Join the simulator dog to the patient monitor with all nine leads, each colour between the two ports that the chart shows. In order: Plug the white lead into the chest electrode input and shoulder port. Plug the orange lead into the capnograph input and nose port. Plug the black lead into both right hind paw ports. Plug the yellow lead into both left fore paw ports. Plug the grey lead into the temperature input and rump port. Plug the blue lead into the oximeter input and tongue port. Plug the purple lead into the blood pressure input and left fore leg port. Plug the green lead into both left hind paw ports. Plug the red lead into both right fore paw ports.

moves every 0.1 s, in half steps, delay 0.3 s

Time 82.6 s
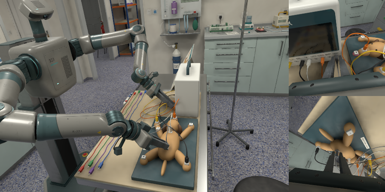C526 R510636407562570534452500588018e389563362 L530642498568571481473500404018e486548583

R449432477484492513500 L447442515498482500500
R442414472474488520500 L438428520498468500500
R445402475467484525500e503424505 L440416518500460500500
R451398479465482529500e516416513 L446414521502456500500e491446448
R448400495465482529500e525414520 L448418534502456500500e489446456
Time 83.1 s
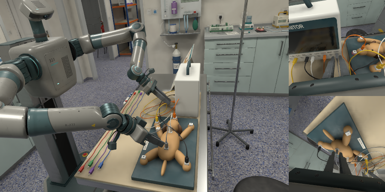C526 R504628404557576532449503586018e386559360 L524636500569571485479499402018e485544583

R439406512464484530500 L447430550502454500500
R425430536464484530500 L446454570500456500500
R414454554465484529500 L447476584500456500500
R407480568465482529500e533442530 L449496595500456500500
R407494571465482529500 L453504598502454500500
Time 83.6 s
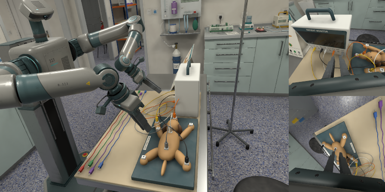C526 R492607402537592516437513576018e386541362 L512618507570571508512500401018e483533576

R408502574464482530500 L453510598502454500500e501504508
R406504575466484531500 L453512598502454500500e496484501
R406506575466484531500 L453512600502454500500e496486510
R405512571466484531500 L451512597502456500500e499498518
R406530561464484530500 L451514597500456500500e500504526
